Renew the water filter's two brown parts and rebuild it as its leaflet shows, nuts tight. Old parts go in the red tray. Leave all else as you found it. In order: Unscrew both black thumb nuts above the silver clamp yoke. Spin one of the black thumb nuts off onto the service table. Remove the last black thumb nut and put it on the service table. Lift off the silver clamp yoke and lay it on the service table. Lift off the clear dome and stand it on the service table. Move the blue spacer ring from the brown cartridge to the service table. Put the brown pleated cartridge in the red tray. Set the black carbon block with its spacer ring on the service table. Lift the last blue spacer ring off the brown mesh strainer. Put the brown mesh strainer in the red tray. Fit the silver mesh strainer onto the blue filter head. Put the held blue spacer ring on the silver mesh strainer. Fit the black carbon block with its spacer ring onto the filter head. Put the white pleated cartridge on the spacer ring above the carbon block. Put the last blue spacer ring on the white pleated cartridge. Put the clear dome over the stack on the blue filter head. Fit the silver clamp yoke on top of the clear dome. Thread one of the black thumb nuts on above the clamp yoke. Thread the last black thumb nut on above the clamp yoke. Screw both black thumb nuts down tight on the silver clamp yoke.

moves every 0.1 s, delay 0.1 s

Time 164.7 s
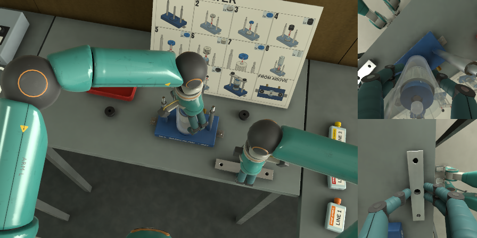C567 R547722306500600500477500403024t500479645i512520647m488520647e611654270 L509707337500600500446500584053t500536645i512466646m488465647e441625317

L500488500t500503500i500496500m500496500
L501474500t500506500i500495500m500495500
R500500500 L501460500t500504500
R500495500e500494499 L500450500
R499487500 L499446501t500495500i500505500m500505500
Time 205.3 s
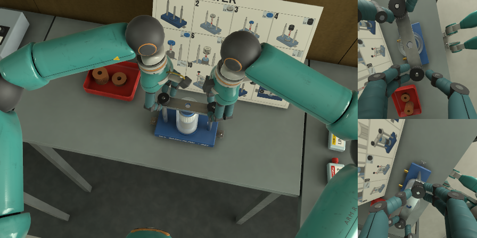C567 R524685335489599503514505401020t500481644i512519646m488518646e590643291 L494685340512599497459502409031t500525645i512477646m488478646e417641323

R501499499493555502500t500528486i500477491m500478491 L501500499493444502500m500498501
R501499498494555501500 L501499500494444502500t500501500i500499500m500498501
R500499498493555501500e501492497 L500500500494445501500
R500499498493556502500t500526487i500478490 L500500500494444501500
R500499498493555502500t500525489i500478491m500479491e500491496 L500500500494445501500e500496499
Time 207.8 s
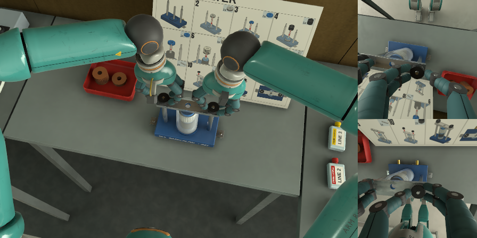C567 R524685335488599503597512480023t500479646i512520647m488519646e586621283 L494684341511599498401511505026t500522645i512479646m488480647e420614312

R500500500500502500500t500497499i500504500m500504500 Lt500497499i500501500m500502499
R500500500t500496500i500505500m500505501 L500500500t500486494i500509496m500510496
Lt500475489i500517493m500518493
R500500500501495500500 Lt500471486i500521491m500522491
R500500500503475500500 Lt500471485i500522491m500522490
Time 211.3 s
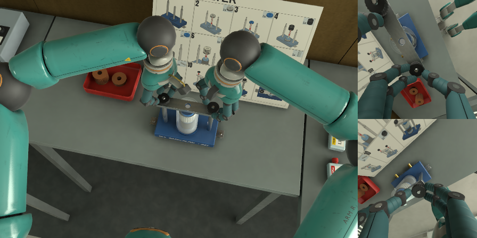C567 R523685335488599503569510428024t500480646i512522648m488520647e590645291 L492685342499600501424500435013t500516644i512478647m488494643e422640323

Rt500524488i500477491m500480492 L507500494499513500500t500480490i500522492m500503498
Rt500521490i500479492m500482493 Lt500482492i500521493m500499501
Rt500522489i500479492m500482493 Lt500484493i500519493m500497501
R502499500500506500500t500521490e500496499 Lt500489496i500514496
R502499500497525499500 L507499493t500497499i500504499m500499500
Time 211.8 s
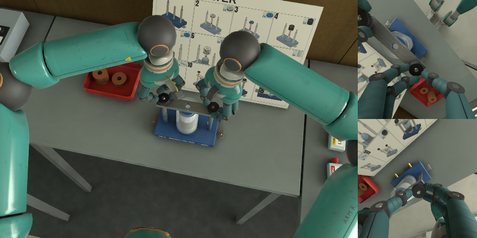C567 R523685335488599502569510428020t500482645i512520647m488518646e590645291 L492685342499600501414500450012t500516644i512477647m488497641e422640324

R502499500495545498500e495490501 Lt500501500i500499500
R502499500495555498500i500480493m500483494 Lt500502500i500498500m500497500
R502499500495556497500 L506498493t500503500i500497500m500496501
R502499499495556497500t500518493i500482494m500486495e494489501 L506494493t500504500i500496500m500492502
R502499498496556497500t500514494i500484494m500487495 L506488493t500509501i500494500m500477505
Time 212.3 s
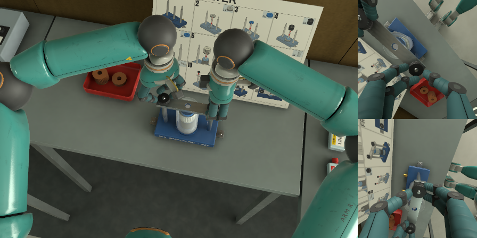C567 R523685336494600501492501400019t500483644i512521647m488518646e588641292 L492684342499600501413499450017t500520644i512474647m488497640e422640324

R502499498498556497500t500513495i500485495m500488496 L504478494i500497500m500471505
R501499497498555497500t500514495i500484495e495489500 L500471495499499499500t500504501i500501500m500471505
R501499497498556498500t500517494i500483494m500486495 L485476501500492500500t500510501i500494500m500482502
R501499498498556499500t500519492i500483493m500484494 L475484505500486500500t500512500i500491499m500490500
R500500497499556499500e499493497 L469492506500484500500m500495500
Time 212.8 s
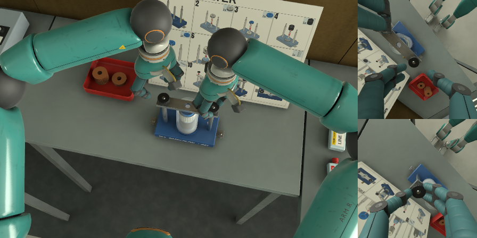C567 R524685335500600501410500456020t500482645i512520647m488518647e585636292 L489674342500600500417500445048t500531646i512469647m488465647e421635322

R500499497499555500500t500517492m500486494 L468494506500484500500m500498500
R500499497500555500500t500516493i500485494 L467497506500483500500i500498500
R499499497500556500500t500516494m500487495e501490495 L467496507500483500500
R499499498500556501500t500517493i500484494 L467499506500484500500
R498499498500556501500t500518493i500483494m500486495 L469500506500484500500
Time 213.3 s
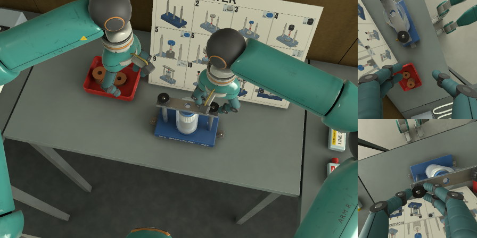C567 R524685335501600500415501553020t500482645i512520647m488518646e585632291 L472671346500600500437500422060t500539645i512462646m488462646e407634319

R498499498500556501500e498491497 L475501505500484501500
R498499499500555501500 L482499504500485501500
R498499499500555501500 L491499502500491500500
R498499500500556500500e496489497
R498499500500556500500t500517494i500484494
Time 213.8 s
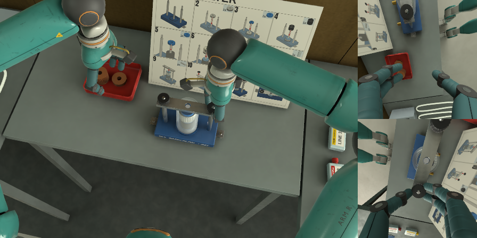C567 R524685334500600500501500600020t500482645i512520647m488518646e584628289 L462671348500600500457500410060t500539645i512462647m488462646e398635317

R498499501501556500500
R499499501501556500500e497490496 L500501500
R499499501500556500500t500516493i500485494m500487495
R499500501500557500500t500515494m500488496
R500500501500557499500t500514494i500488495e495489496
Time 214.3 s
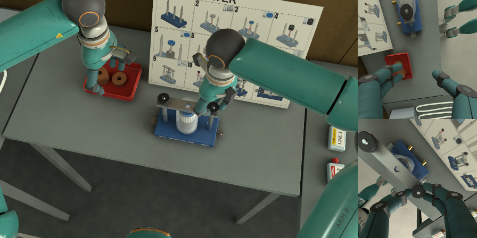C567 R523685335499600500586500552020t500482645i512518647m488519647e582623288 L462671348500600500457500410060t500539645i512462647m488462646e398635317

R501500500500557499500i500490496m500486495
R501500498500551500500t500516494i500491497m500484494
R501499496500531500500
R500499494499512500500t500516494i500496499m500480493
Rt500515494i500499499m500481493
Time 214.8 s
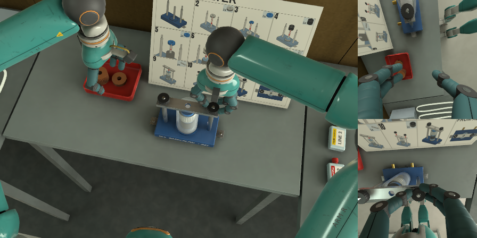C567 R524685336500600501597501476017t500482645i512511645m488521647e580619286 L462671348500600500457500410060t500539645i512462647m488462646e398635317

Rt500514495i500501500m500483495
Rt500512495m500486495
Ri500501500m500485495
Rt500511496i500501500m500484495 L500499497
Ri500502500 L499498496
L499498497
hold
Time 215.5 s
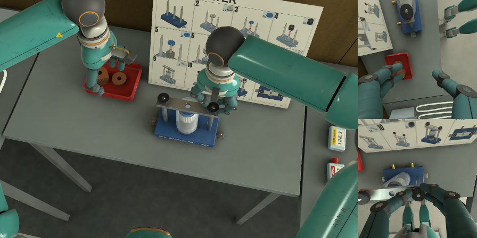C567 R524685336500600501597501475018t500482645i512513646m488521647e580619286 L462671348500600500457500410060t500539645i512462647m488462646e398635317

hold
Ri500497499
R500500495499498500500t500506498i500498500m500493498
R500500495499496500500t500499500i500500501m500501500e499497499
Rt500499500i500502500m500502500
R499500496499495499500t500498500i500503500m500503500
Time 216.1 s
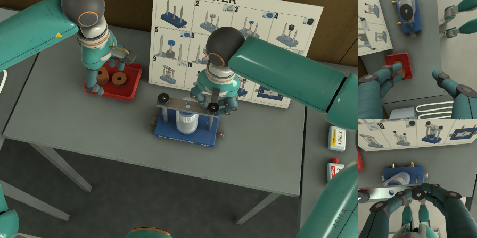C567 R524685336499600501597501477021t500480646i512515646m488521647e580618286 L462671347500600500457500410060t500539645i512462647m488462646e398634317

R499501496499481499500t500497499i500504499m500504500
R500501497500466500500t500495500i500507500m500504500
R501500498500459500500i500507500m500502500
R501500499500457500500t500504500i500502500m500494499
R500500500500457500500e502507503
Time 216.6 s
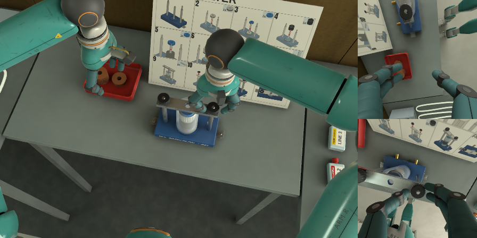C567 R523685335500600500598500518033t500475646i512523647m488526647e581620287 L462671347500600500457500410060t500539645i512462647m488462646e398634316

R500501500500460500500i500500501
R500500500500475500500t500504500i500501500m500495500
R501500499500494500500t500506498i500495499m500496499
R500500500500517500500t500516493i500487496m500489496
R500500501499534500500t500525487i500480493m500481492e496491497
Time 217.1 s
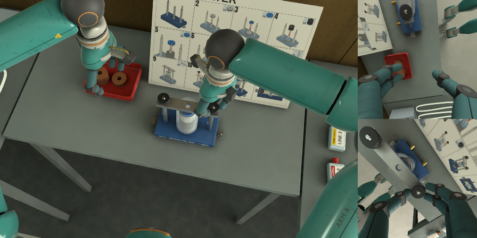C567 R523685334500600501576500565024t500480646i512523647m488520647e583623288 L462671347500600500457500410060t500539645i512462647m488462646e398634317

R500500501500543500500t500524489i500484494
R500499501500545500500t500523489
R501499500500545500500t500526487i500484494m500478491
R501499500500542500500t500528485i500482493m500477490
R501499498499527500500i500485494m500476490
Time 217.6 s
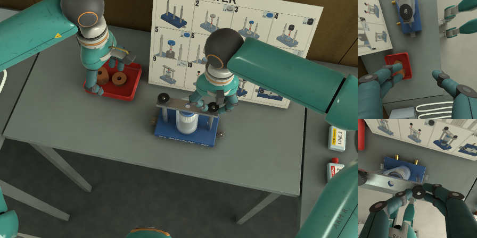C567 R523685335500600501600500499019t500482644i512517645m488520646e581619287 L462671347500600500457500410060t500539645i512462647m488462646e398634317

R500499496499511500500i500488495
hold
Rt500526486i500490495
Rt500520491i500492497m500481493
R500499495500499500500t500507498i500497499m500493498
R500499495500497500500t500499500i500501500m500501500
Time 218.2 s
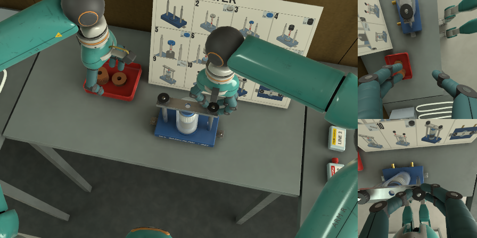C567 R523685336500600500597500475018t500482644i512514645m488521646e580619287 L462671348500600500457500410060t500539645i512462647m488462646e398634317

Rt500498500i500502500m500502500
R500500495499495499500t500498500i500503500m500503500e498497499
R500500497499477500500t500498500i500503500m500503500e501501500
R499500498500457500500t500499499
R500500499500446500500t500499499i500501499
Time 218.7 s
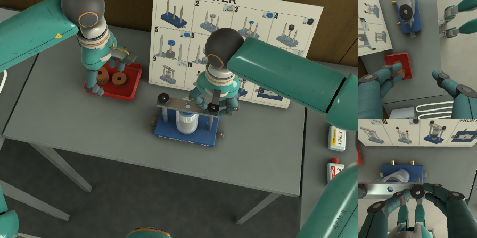C567 R523685335500600500600500491027t500478645i512519645m488524646e580619286 L462671347500600500457500410060t500539645i512462647m488462646e398635317

R500500499500445500500e504509503
R500500500500445500500i500499499
R500500499500445500500t500501501i500499501m500496500
R501500499500445500500t500502501i500503502m500495500e505509502
R501500500500448500500
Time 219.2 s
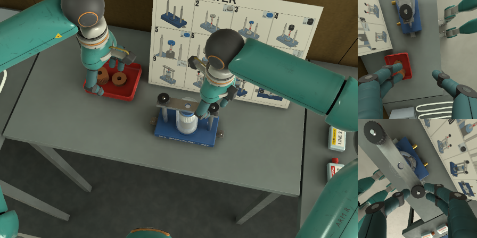C567 R524685334500600500562500579029t500477644i512521645m488524646e583624288 L462671347500600500457500410060t500539645i512462647m488462646e398635317

R500500500500467500500t500503501m500495500
R499500500500492500500t500504500m500496500
R499500500500521500500t500509497i500491498m500493498
R499500500500543500500t500517493i500485495m500487495e497491497
R499500501500554500500t500516493m500486495
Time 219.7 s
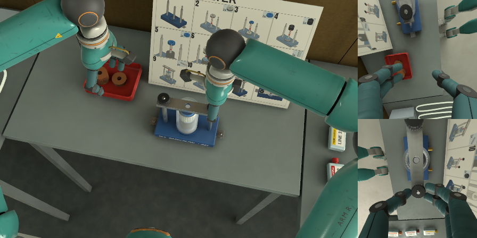C567 R524685334500600500530500595023t500480645i512522646m488520647e584626289 L462671347500600500457500410060t500539645i512462647m488462646e398634317

R499499501500557500500t500518492i500487496m500486495
R500499500500557500500t500520490i500487495m500483493e496489496
R501500500500558500500t500522489i500487495m500479491
R502500498499558500500t500524488i500488495m500475489e495488495
R503499496499554500500t500524488m500472488
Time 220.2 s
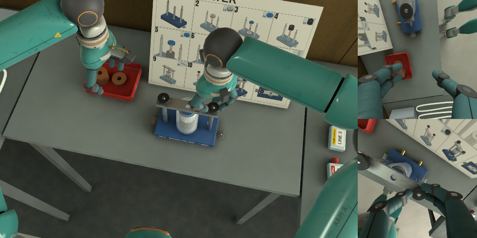C567 R523685336500600501597500526018t500483644i512514644m488522647e581621287 L462671348500600500457500410060t500539645i512462647m488462646e398634316

R502499493499534500500t500525488i500493497m500469487
R501499492499514500500i500490495m500473490
Rt500523489i500493497m500474491
Rt500521490i500495498m500476492
Rt500516493i500498498m500482494
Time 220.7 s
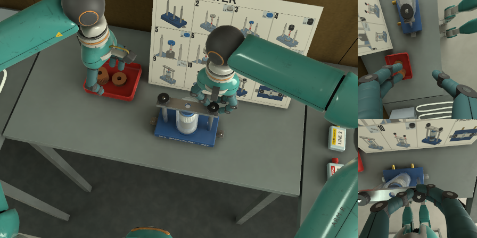C567 R524685337500600501597501475012t500484643i512505642m488523647e580618286 L462671348500600500457500410060t500539645i512462647m488462646e398635317

R500498491t500505498i500499499m500493498
Rt500499500i500501500m500501500
R499498491t500498500i500502500m500502500
R499497491t500498500i500503500m500503500
R499494491t500497500i500505500m500504500
R499489491t500491501i500519502m500506500
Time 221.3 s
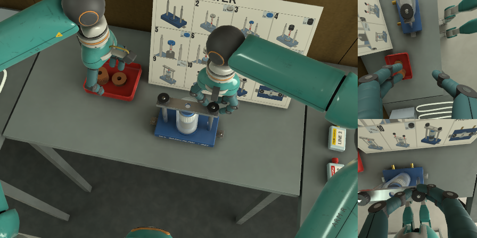C567 R524685337500600501597501475019t500480644i512507643m488525647e580618286 L462671348500600500457500410060t500539645i512462647m488462646e398635317

R501480492t500490501i500522503m500502500
R506474495500499500500t500494500i500519502m500499499
R517476497500493500500t500490500i500515501m500506499
R526484496499487500500t500490501i500511501m500510500
R531490494500484500500e520500485
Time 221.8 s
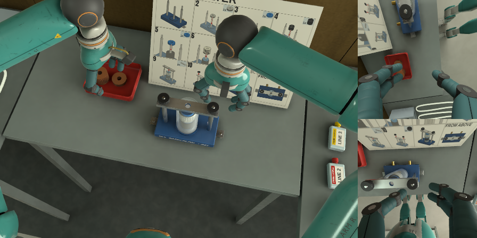C567 R528674333500600500598500481047t500468645i512533646m488531647e582616282 L462671347500600500457500410060t500539645i512462647m488462646e398635316

R533495493500484500500t500495500m500505500
R533497493500483499500i500501500
R533499493500483499500
R532498493500484500500
R531499493500484500500
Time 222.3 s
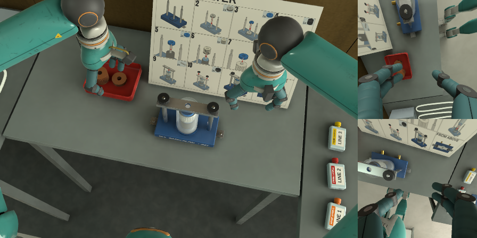C567 R546672330500600500599500512060t500461645i512538647m488538647e594618274 L462671347500600500457500410060t500539645i512462647m488462646e398634316

R526499495500484500500
R519500496499485500500
R510500498500490500500
hold
hold
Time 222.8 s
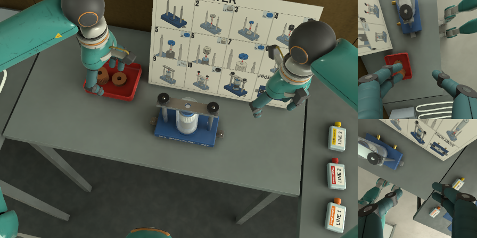C567 R556672327499600500594500535060t500461645i512538647m488538647e601622268 L462671347500600500457500410060t500539645i512462647m488462646e398634316

hold
hold
hold
hold
hold
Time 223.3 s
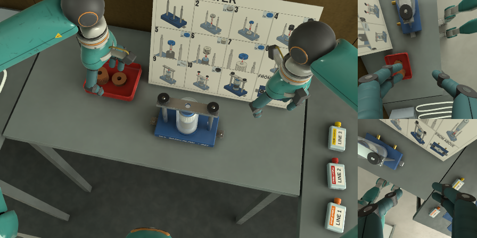C567 R556672327500600500594500535060t500461645i512538647m488538647e601622268 L462671347500600500457500410060t500539645i512462647m488462646e398634316

hold
hold
hold
hold
hold
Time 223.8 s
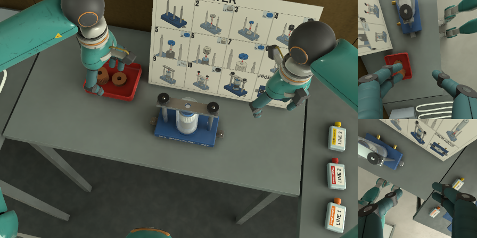C567 R556672327500600500594500535060t500461645i512538647m488538647e601622268 L462671347500600500457500410060t500539645i512462647m488462646e398634316

done
